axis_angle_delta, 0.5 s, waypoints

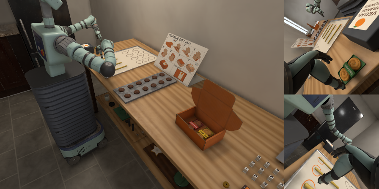R 316 -107 142, 3 37 -93, 8 92 37, 72, tips 13 -3 105, 17 81 106, 3 81 105. L 550 344 88, 14 -1 -99, 8 100 0, 72, tips 13 3 105, 18 -82 105, 3 -81 105. Base. Camera -267 -1363 757, 50 61 -61, 77 -63 0

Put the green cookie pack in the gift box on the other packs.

right position: 0.0 0.0 0.0; gripper: 7.1; thumb: 0.0 0.0 0.0; index: 0.0 -0.1 0.0; middle: 0.0 0.0 0.0
left position: -1.2 -0.5 -7.5; rotation: 0.04 0.09 1.00 1.3; gripper: 7.1; thumb: 0.0 -0.1 0.0; index: 0.0 0.0 0.0; middle: 0.0 0.0 0.0
base: 0.0 0.0 0.0
